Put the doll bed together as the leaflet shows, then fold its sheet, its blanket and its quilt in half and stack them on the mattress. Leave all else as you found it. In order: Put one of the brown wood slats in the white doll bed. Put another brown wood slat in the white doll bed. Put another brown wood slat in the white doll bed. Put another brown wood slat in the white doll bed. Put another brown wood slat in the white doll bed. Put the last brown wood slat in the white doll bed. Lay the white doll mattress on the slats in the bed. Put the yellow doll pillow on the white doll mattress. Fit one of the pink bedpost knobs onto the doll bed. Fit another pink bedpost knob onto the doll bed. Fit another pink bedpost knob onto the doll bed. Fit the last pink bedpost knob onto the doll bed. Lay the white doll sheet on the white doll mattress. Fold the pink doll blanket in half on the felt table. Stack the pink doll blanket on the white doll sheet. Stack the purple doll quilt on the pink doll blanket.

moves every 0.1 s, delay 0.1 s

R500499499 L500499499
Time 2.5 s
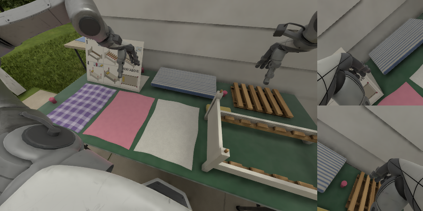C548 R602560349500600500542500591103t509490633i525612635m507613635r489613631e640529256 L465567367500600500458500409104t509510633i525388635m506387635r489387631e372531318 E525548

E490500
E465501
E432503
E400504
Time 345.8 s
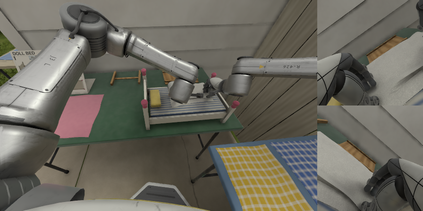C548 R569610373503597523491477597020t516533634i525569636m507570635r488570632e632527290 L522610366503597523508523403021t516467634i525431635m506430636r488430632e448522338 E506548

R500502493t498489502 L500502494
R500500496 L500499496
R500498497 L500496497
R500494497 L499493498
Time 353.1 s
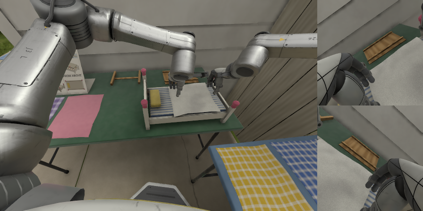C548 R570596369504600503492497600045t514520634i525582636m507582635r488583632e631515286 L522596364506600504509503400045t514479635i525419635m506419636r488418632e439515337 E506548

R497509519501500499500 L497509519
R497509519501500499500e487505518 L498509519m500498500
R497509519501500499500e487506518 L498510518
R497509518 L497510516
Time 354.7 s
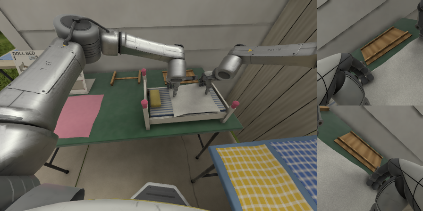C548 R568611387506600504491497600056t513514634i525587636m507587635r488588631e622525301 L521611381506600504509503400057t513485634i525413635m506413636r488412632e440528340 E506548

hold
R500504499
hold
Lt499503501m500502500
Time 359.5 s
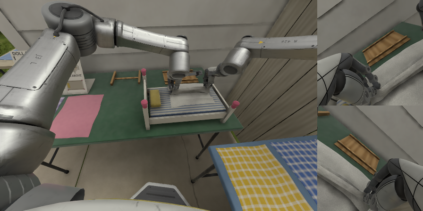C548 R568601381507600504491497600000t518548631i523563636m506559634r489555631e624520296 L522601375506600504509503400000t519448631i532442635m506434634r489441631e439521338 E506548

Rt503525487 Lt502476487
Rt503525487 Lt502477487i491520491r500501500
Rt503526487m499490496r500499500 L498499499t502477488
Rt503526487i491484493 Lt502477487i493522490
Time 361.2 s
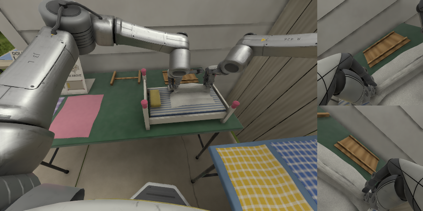C548 R568599381507600503491497600000t519551631i527562636m506557635r489553631e625519295 L522599375506600504509503400000t519447631i524436637m506436634r489442631e439520338 E506548

R500481497t503525486e499491497 L498482497t502477487
R500478496500500501500t503525486e501492495 L498479498t502477487
R500477497t503525486 L499477497t502477487
R501476497t503525486 L499476497t502477487
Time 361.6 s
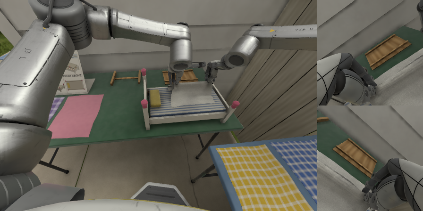C548 R568591380506600503491497600000t519551631i527562636m506557635r489553631e625515293 L522591374506600504509503400000t519447631i524436637m506436634r489442631e438516337 E506548

R501475496t503525486 L498476496t502477487
R500476495t503525486 L498476495t502477487
R500477493500500500500t503525486 L499477494500500499500t502477487
R500478493t503525486 L499478494t502477487
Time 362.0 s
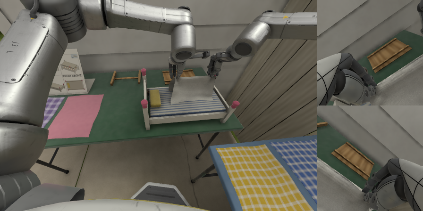C548 R569582379505600503491497600000t519551631i527562636m506557635r489553631e626511290 L522582373506600504509503400000t519447631i524436637m506436634r489442631e437511335 E506548

R500479492t503525486 L499479493t502477487
R500480491t503525486 L499480491t502477487
R500481490t503525486 L499481491t502477487
R501482490t503525486 L498482490t502477487
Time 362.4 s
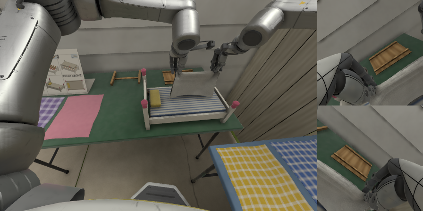C548 R569572375505600504491497600000t519551631i527562636m506557635r489553631e628508286 L522572370507600504509503400000t519447631i524436637m506436634r489442631e436506333 E506548

R500484490t503525486 L498485490t502477487
R500486489t503525486 L499487490t502477487
R501488488t503525486 L499489489t502477487
R501490488t503525486 L499491487t502477487
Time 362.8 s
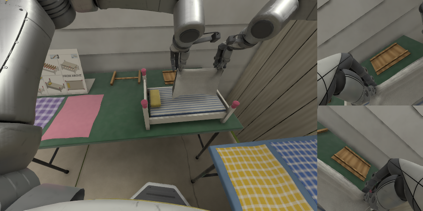C548 R569566371505600504491497600000t519551631i527562636m506557635r489553631e629506282 L523566366507600504509503400000t519447631i524436637m506436634r489442631e435502331 E506548

R500492488t503525486 L499493487t502477487
R500493488t503525486 L499494488t502477487
R500495489t503525486 L499495490t502477487
R500496491t503525486e501497495 L499496491t502477487
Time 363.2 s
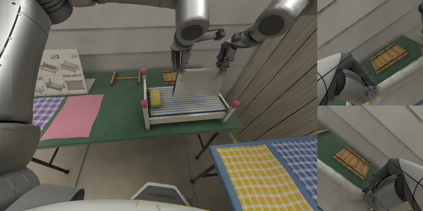C548 R569563366505600504491497600000t519551631i527562636m506557635r489553631e631504279 L523563361507600504509503400000t519447631i524436637m506436634r489442631e435499330 E506548

R500496493t503525486e500497497 L499497493t502477487
R500497494t503525486e501499498 L499497495t502477487
R500498496t503525486 L499498496t502477487
Rt503525486 Lt502477487
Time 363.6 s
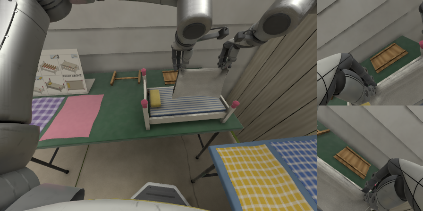C548 R570562364505600504491497600000t519551631i527562636m506557635r489553631e632503276 L523562359507600504509503400000t519447631i524436637m506436634r489442631e436498329 E506548

Rt503525486 Lt502477487
Rt503525486 Lt502477487
Rt503525486 Lt502477487
Rt503525486 Lt502477487
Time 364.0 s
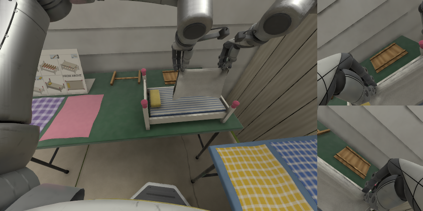C548 R570562364505600503491497600000t519551631i527562636m506557635r489553631e632503276 L523562359507600504509503400000t519447631i524436637m506436634r489442631e436498329 E506548

Rt503525486 Lt502477487
Rt503525486 Lt502477487
Rt503525486 Lt502477487
Rt503525486 Lt502477487
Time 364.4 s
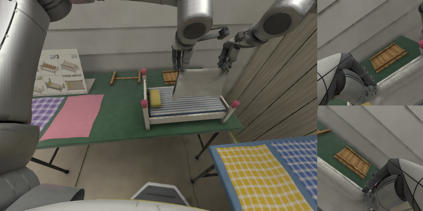C548 R570562364505600503491497600000t519551631i527562636m506557635r489553631e632503276 L523562359507600504509503400000t519447631i524436637m506436634r489442631e436498329 E506548

Rt503525486 Lt502477487
Rt503525486 Lt502477487
Rt503525486 Lt502477487
Rt503525486 Lt502477487
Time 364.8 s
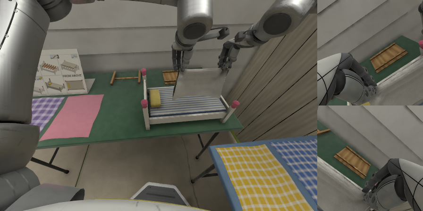C548 R570562364505600503491497600000t519551631i527562636m506557635r489553631e632503276 L523562359507600504509503400000t519447631i524436637m506436634r489442631e436498329 E506548

Rt503525486 Lt502477487
Rt503525486 Lt502477487
Rt503525486 Lt502477487
Rt503525486 Lt502477487
R499499497t503525486 L498500497t502477487
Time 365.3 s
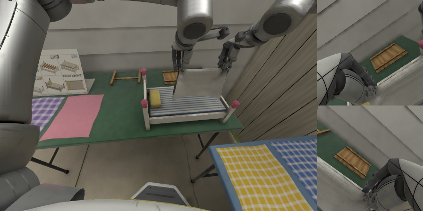C548 R570562364505600503491497600000t519551631i527562636m506557635r489553631e632503276 L523562359507600504509503400000t519447631i524436637m506436634r489442631e436498329 E506548

R499499495t503525486 L498500495t502477487
R499499494t503525486 L498500494t502477487
R499500493t503525486 L498500493t502477487
R499501491t503525486 L498501492t502477487
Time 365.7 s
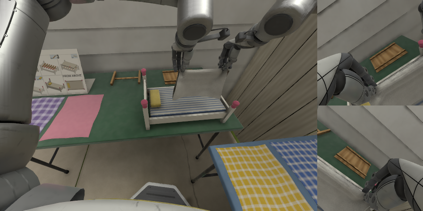C548 R570562362505600503491497600000t519551631i527562636m506557635r489553631e632503275 L523562357507600504509503400000t519447631i524436637m506436634r489442631e436498329 E506548

R499500490t503525486 L498501490t502477487
R499500490t503525486 L498501489t502477487
R499501489t503525486 L498501489t502477487
R500501489t503525486 L498501489t502477487
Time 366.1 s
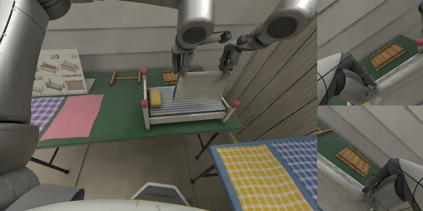C548 R569563359505600504491497600000t519551631i527562636m506557635r489553631e633503273 L523563354507600504509503400000t519447631i524436637m506436634r489442631e436497329 E506548

R500502490t503525486 L498502489t502477487
R499503491t503525486 L498503490t502477487
R499504491t503525486 L498503491t502477487
R500504492t503525486 L499504492t502477487
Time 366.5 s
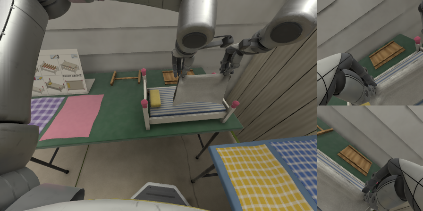C548 R569564355505600504491497600000t519551631i527562636m506557635r489553631e635503271 L523564349507600504509503400000t519447631i524436637m506436634r489442631e436497329 E506548

R500505494t503525486 L499505494t502477487
R500506496t503525486 L498506495t502477487
R500506497t503525486 L498507496t502477487
R500506498t503525486 L498507498t502477487
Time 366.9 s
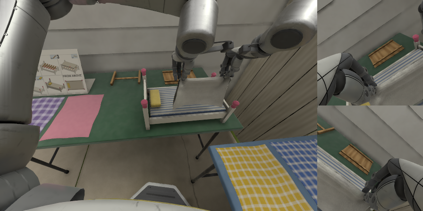C548 R569566353505600504491497600000t519551631i527562636m506557635r489553631e636504270 L523566347507600504509503400000t519447631i524436637m506436634r489442631e437497329 E506548

R499507500t503525486 L498507500t502477487
R499507501t503525486 L498507502t502477487
R499507502t503525486 L498507503t502477487
R499506503t503525486 L498507503t502477487
